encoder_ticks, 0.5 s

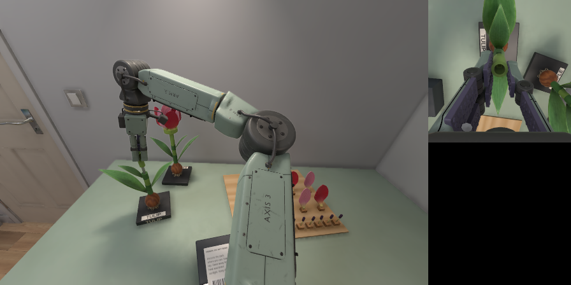R joints 8 116 -77 85 -60 97 144, 605 362 283, -7 14 -99, 86 50 1, 17. Torso joints 618. Base. Head 14 31. Camera 243 22 591, 83 21 -52, 24 -97 0
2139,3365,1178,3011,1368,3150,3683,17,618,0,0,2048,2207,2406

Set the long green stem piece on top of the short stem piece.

2155,3338,1157,3060,1350,3107,3695,13,618,0,0,2048,2206,2406
